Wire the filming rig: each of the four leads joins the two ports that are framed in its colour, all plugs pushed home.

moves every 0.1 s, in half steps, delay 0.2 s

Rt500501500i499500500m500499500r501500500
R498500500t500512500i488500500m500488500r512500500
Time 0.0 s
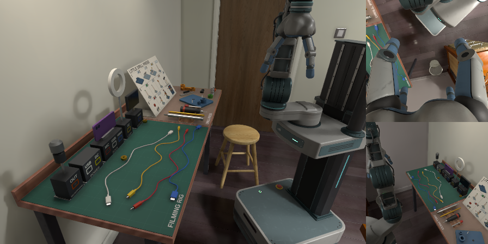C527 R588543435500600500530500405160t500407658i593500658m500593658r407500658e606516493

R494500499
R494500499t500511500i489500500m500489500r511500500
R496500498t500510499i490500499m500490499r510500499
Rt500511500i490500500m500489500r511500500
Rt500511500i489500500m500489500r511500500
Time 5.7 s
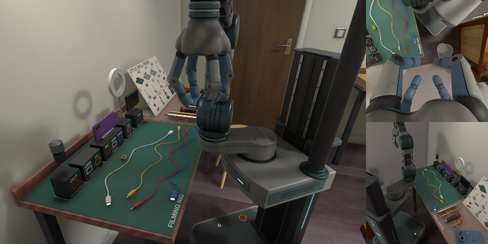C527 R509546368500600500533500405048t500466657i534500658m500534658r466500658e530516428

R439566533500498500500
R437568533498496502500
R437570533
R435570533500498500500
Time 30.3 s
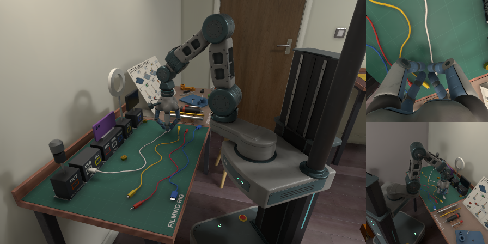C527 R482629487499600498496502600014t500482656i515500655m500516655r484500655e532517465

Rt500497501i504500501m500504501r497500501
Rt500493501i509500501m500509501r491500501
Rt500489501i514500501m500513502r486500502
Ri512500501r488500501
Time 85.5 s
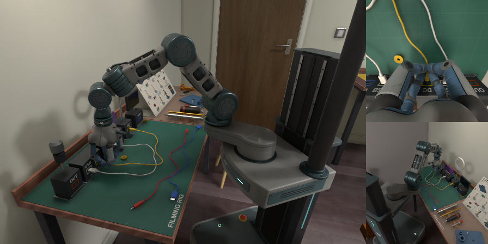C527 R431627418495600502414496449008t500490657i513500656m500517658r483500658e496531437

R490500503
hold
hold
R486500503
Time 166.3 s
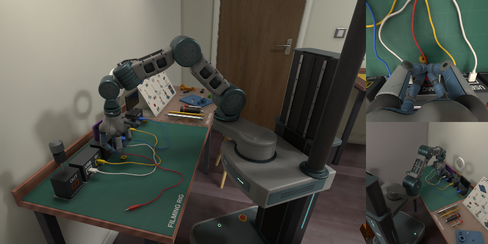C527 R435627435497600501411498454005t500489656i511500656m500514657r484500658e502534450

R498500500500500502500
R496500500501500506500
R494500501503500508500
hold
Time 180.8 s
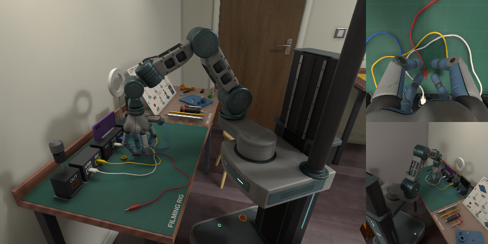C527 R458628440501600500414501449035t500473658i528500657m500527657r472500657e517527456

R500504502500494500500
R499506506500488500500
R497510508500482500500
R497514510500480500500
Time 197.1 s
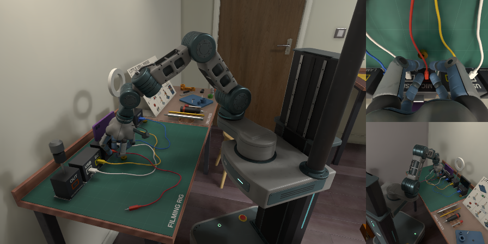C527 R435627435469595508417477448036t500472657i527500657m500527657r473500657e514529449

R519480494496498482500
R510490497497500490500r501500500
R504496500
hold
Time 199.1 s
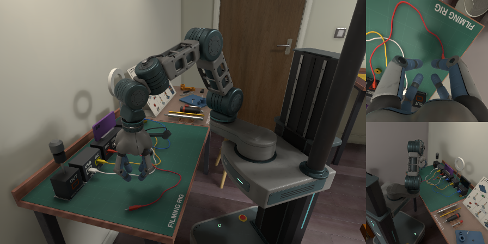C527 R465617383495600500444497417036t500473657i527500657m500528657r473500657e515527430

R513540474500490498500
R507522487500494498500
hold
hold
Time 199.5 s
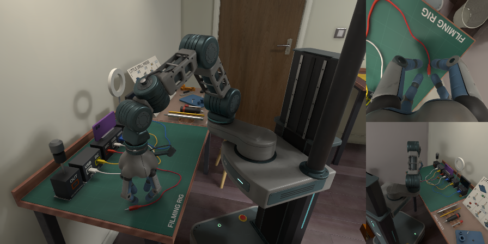C527 R469627375499600500453500412036t500473657i527500657m500528657r473500657e512531424

hold
R498510500e500510500
R498522498
R498526498
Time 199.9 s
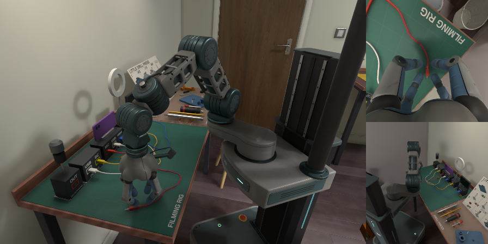C527 R469628375499600500453499411036t500473657i527500657m500528657r473500657e512531424

R500524498
R500520500
R500518500t500506500i494500500m500494500r506500500
R500514500t500512500i488500500m500488500r512500500
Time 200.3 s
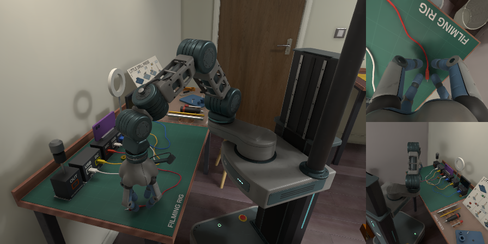C527 R469633375499600500453500412036t500473657i527500657m500528657r473500657e511533422

R500508498t500512500i488500500r512500500
Rt500506500m500491500r508500500
R498500500t500502499i496500498m500496498r504500498
R500500500t500503497i494500496m500492495r508500495
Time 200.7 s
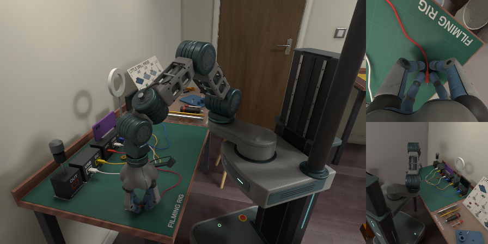C527 R469635374499600500453500412016t500484658i517500658m500519658r482500658e510534422

Rt500509496i488500494m500486493r514500493
Rt500508497
hold
Ri494500497
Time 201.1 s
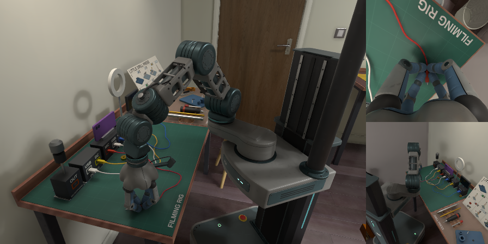C527 R469635374499600500453499412009t500489655i510500654m500517657r484500657e510534422

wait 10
R500498500
R500496500
R500494500
R498490500
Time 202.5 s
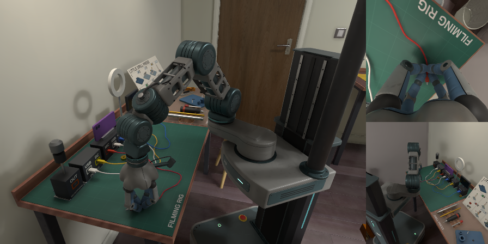C527 R469635374499600500453499412008t500489655i510500655m500516657r484500657e511534422

R496484500
R492476503
R488472503
R490480503
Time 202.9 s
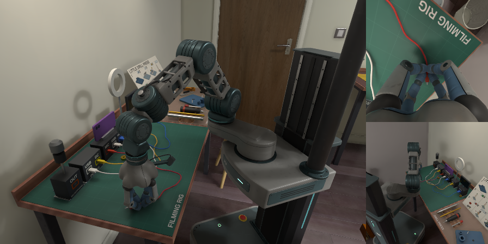C527 R469632375499600500453499411008t500489655i510500655m500516657r484500657e511533423

hold
hold
hold
hold
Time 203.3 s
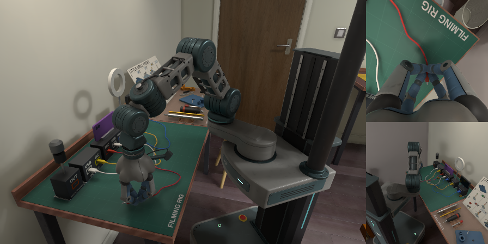C527 R467629375499600500453499412008t500489655i510500655m500516657r484500657e511532424

hold
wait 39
R488494503500506500500
R477488507500512500500
R461482510500520500500
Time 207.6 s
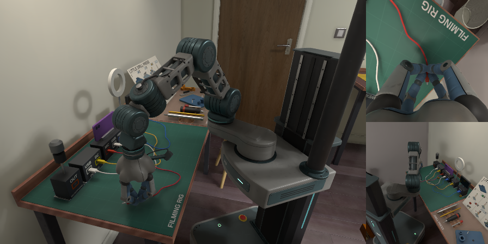C527 R466629375499600500452499412008t500489655i510500655m500516657r484500657e510532424

R449480513500526498500
R435482517500532498500
R426486520500536498500
R422494520500538498500
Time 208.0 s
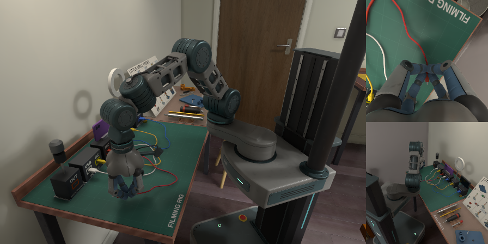C527 R456625378500600500437500422008t500489655i510500655m500516657r484500657e505533424

R422502520500538500500e453530495
R430506520500534500500e457530497
R439506517500528500500e461528496
R455506513500522500500
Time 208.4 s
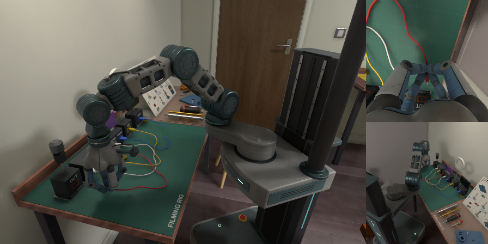C527 R440625382501600500419501442008t500489655i510500655m500516657r484500657e495539423

R471504509500514500500
R484500504500508502500
R494500501
hold
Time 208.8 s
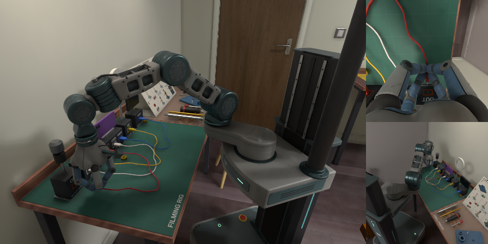C527 R433625384502600500412501452008t500489655i510500655m500516657r484500657e491542422

hold
hold
hold
hold
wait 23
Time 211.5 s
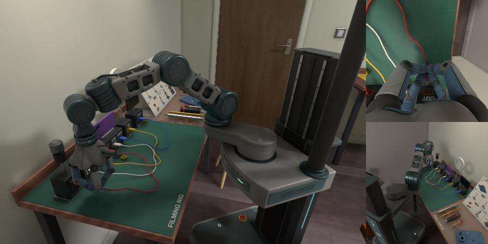C527 R433625384501600500412501452008t500489655i510500655m500516657r484500657e491542422

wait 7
R486504503500498500500
R475506507
R471508507500498502500
R475506507
R480504504
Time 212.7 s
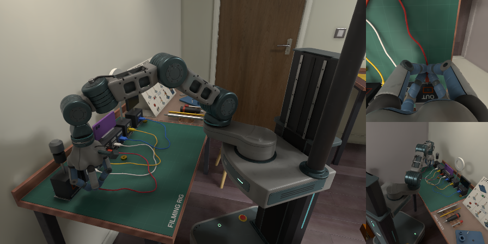C527 R428627385501600500413501451008t500489655i510500655m500516657r484500657e488544422

R484502504
R488500503
R490498505
R488500503
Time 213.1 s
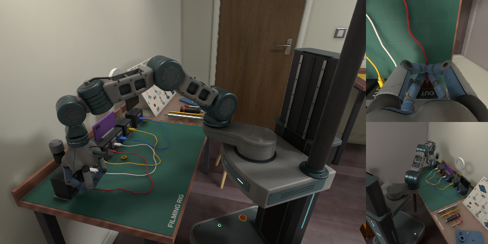C527 R425627386500600500413500451008t500489655i510500655m500516657r484500657e486546421

R490500501
R494500501
Rt500501500i498500500m500493497r508500497
R496500502i498500500
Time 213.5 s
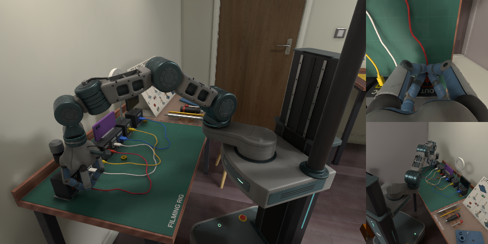C527 R423627386500600500413500451008t500489655i510500655m500516657r485500657e485546421

Ri498500499r508500496
Ri497500498m500491496r509500496
hold
Rt500502499
R492500503
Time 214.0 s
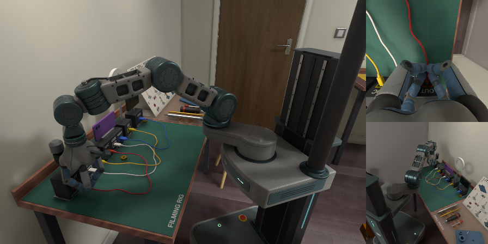C527 R423627386500600500413500451009t500488656i511500655m500517657r484500658e485546421

R490500503
R488500503
R490498503
R488498505
R488500505
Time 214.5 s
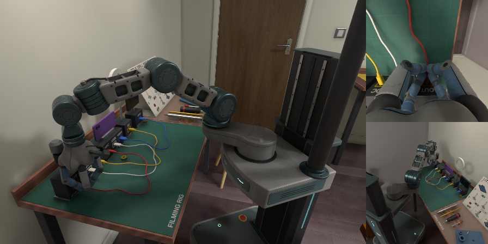C527 R422627387501600500413500451009t500489656i511500655m500517657r485500658e484547420

hold
R490502505500502502500
hold
hold
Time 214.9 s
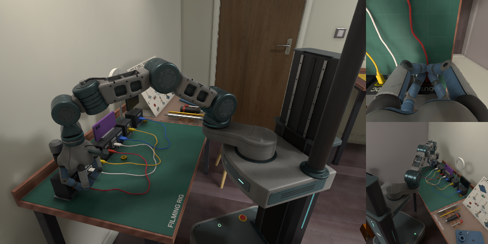C527 R422627387500600500413500450008t500489656i511500655m500516657r485500658e484547420

R496500502i498500499m500493497r508500496
R500502502500502502500t500497500i503500500m500497498r502500498
R500502502501502506500t500491501i509500501m500504499r496500499
R498504500503500514500t500489501i512500502m500506500r493500500
R498506500507498523500t500491501m500507500r493500500
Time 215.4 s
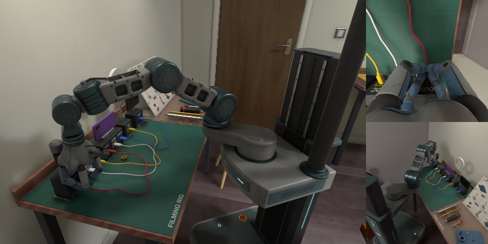C527 R422627387499600500413500451011t500487656i512500655m500517657r484500658e485546420

R500508500509498531500m500507501r493500501
R502508502510498535500m500506501r497500500
R502508500510498533500m500503501
R502506500509498527500m500499500r501500500
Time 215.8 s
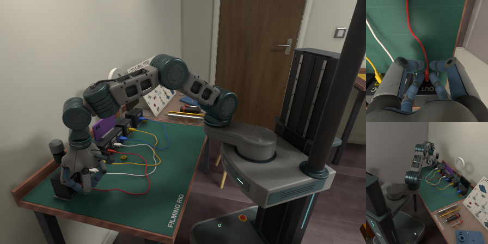C527 R421629387481598505415486450027t500477657i523500657m500523657r476500658e493542419

R502506500506498519500t500504500i495500500m500495500r505500500
R500502500503500512500
R498500500t500504500m500495500r505500500
Rt500504500i495500500m500495500r505500500
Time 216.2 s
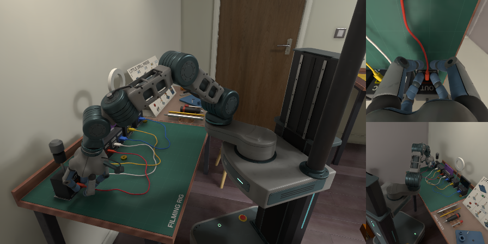C527 R421630387464593509419474448025t500478657i521500657m500522657r478500658e498541418

Rt500504500i495500500m500495500r501500500
Rt500504500i495500500m500500499
Rt500504500i495500500m500501499
Rt500504500i495500500r500500499
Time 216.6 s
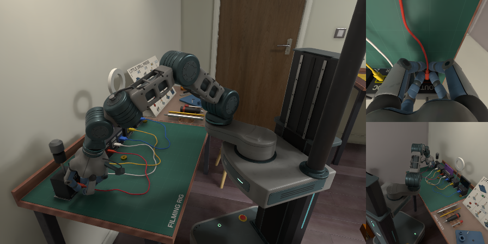C527 R421630387463593509419473448017t500483657i516500658m500519658r481500658e498541418

Rt500505501i494500500
Rt500499500i494500499
R498500500t500499500i493500499
Rt500513493i480500489m500483492r518500492
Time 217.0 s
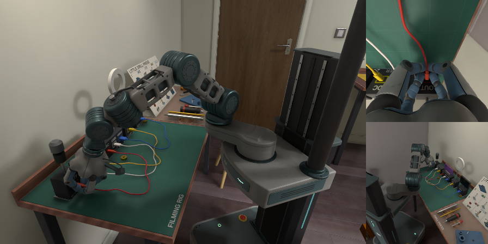C527 R421630387464593509419473448014t500487658i513500659m500521657r480500658e498541418

Rt500525485i465500474m500467479r534500478
Rt500532477i456500459m500457466r544500465
R498500500t500527481i461500466m500463472r539500470
R494502501t500523485i466500473m500469478r534500476
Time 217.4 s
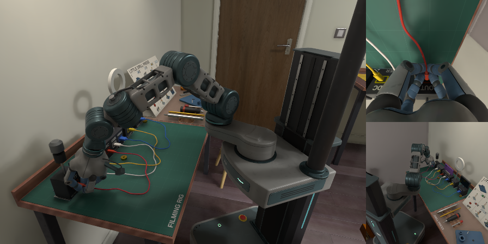C527 R421630387463593509419473448007t500489657i508500657m500516656r483500657e498541418

R490502503t500523485i466500472m500468477r535500476
R486502503t500526482i462500467m500464473r538500471
R482502504t500527480i460500463m500461469r542500467
R479502506
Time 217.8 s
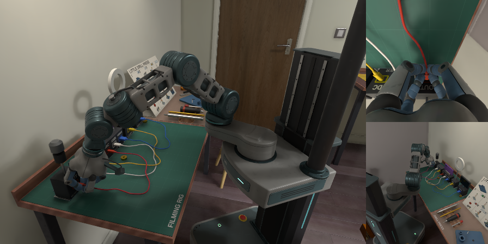C527 R421629387463593510419473447005t500491655i507500656m500515655r483500656e498541418

R479502506r541500467e492514505
R479502506e495512507
hold
R479502506
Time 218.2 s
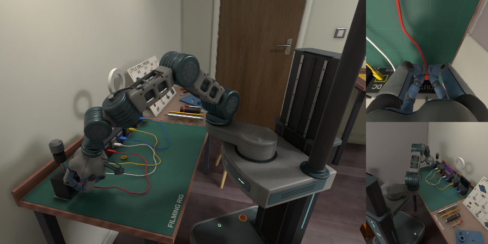C527 R421629387464593510419474447004t500492655i507500656m500515655r484500656e498543418

hold
R477502509
R471502507
R469502509
R469502509
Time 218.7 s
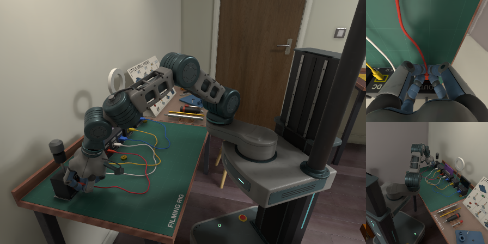C527 R420630387464593510419474447004t500492655i506500656m500515655r484500656e497543418

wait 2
R477502507
R485502506
R492502503
R498502502
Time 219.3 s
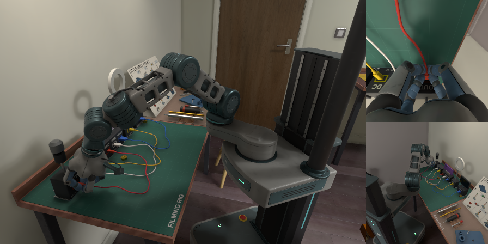C527 R420630387463592510419474447004t500492655i506500656m500515655r484500656e498542418

hold
hold
R496502502500500502500
R498504502501500506500
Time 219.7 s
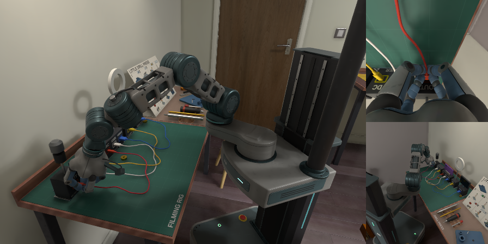C527 R421630387463592510419473448003t500492655i506500656m500515655r484500656e498542418

R498504502503500508500
R496504502503500508500
R494504503
R490504505
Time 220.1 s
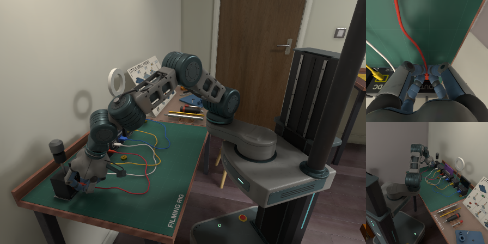C527 R421630387457590511421469447003t500493655i506500656m500515655r484500656e500542417

R487504505
R485504506
R483504506
R481504506
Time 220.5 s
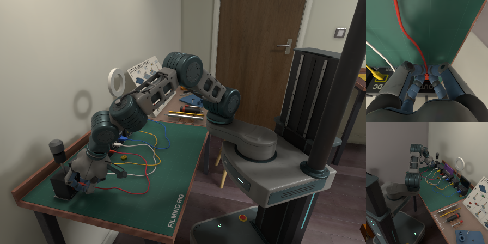C527 R421630387457590511421469447003t500493655i506500656m500515655r484500656e500542417

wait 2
R477504507
R473502507
R469502509
R465502510
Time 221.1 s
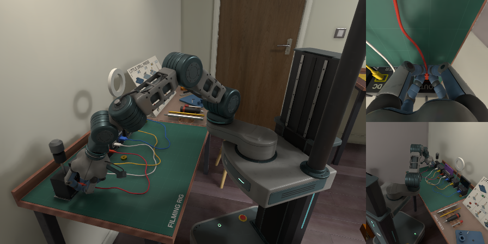C527 R420630387457590512421470446003t500493655i506500656m500515655r484500656e499542417

hold
hold
hold
R469500511
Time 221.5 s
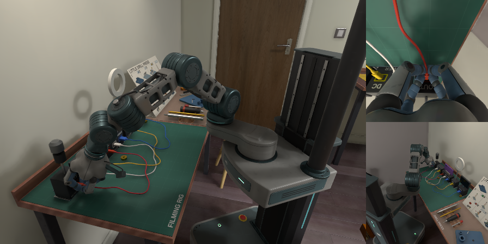C527 R420630387458590512421470446003t500493655i506500656m500515655r484500656e499543417

R469500509
R467500510
R463500510
hold
hold
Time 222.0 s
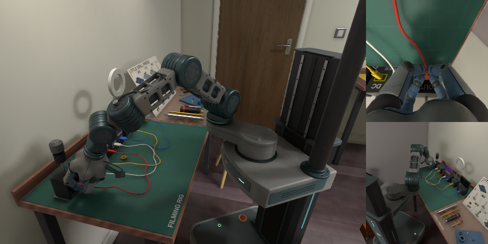C527 R419630387458590512421470446004t500492655i507500656m500515655r484500655e498543416

hold
R477500509
R485500506
R494500503
R500500502
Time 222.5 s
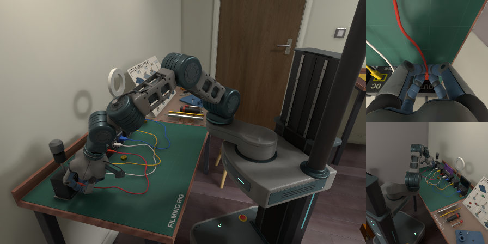C527 R419630387457590512421469447004t500491655i508500657m500515655r484500655e499542417

R502500502
hold
R500500502
hold
R502500500m500462470r540500469
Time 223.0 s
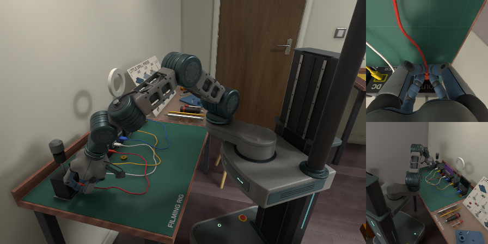C527 R419630387457589511421468447005t500491655i508500657m500515655r484500656e500542417

Rt500517488i471500476m500471480r530500479
R504500500t500498497i497500493m500493495r509500494
Rt500482502i518500501m500509502r492500501
R504498500t500480503i522500502m500512503r489500502
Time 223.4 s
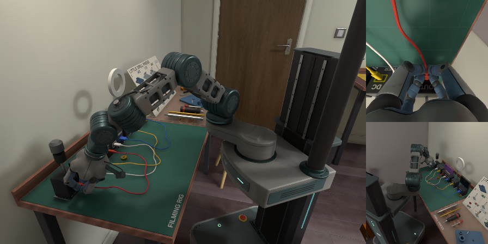C527 R420630387456589511421468447005t500492654i507500655m500516655r483500656e500542417

R508492499497500494500t500481504i522500503m500513504r489500503
R508486499497500488500t500493502i511500502m500508502r492500502
R512478499496500480500t500499500i503500500m500502500r498500500
R517472494493500477500t500502500i498500500
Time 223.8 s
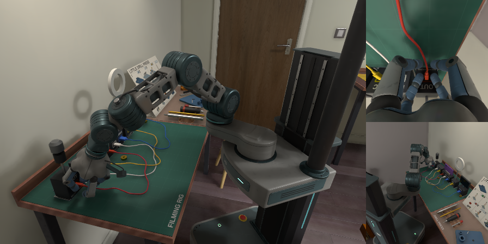C527 R421629387460591510420471448038t500471658i529500658m500528658r472500658e500541418

R519472494493500475500
R519474494493500475500m500499500r501500500
R517482494494500481500
R514488497497500486500
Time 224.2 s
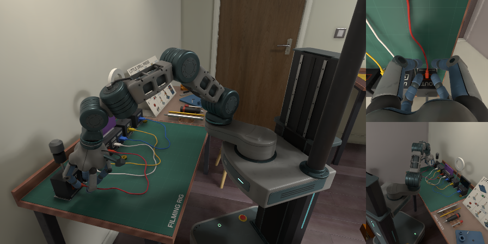C527 R426623386477597506416483448036t500473658i527500657m500527657r473500657e497539420

R506492501499500492500
R502498500
hold
hold
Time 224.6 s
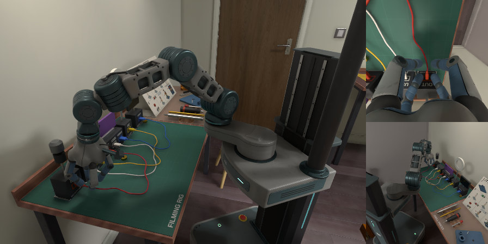C527 R427621385483598505415488449035t500473658i527500657m500527658r473500657e496539421

R511488505
R523472512
R540452520
R551442527e550466537
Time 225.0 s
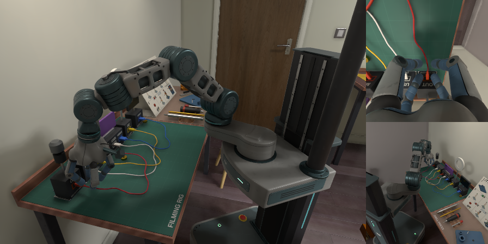C527 R430619386483598505415488449035t500473658i527500657m500527658r473500657e498537422

R557436528
R555438526
R544450519
R530466513
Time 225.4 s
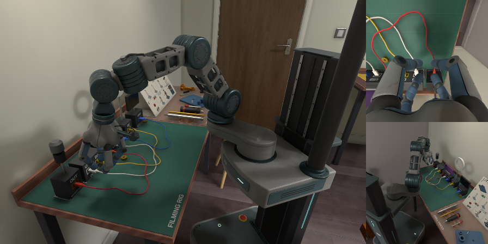C527 R441606392482598504415487449035t500473658i527500657m500527658r473500657e509529430

R515484506
hold
R500500500
hold
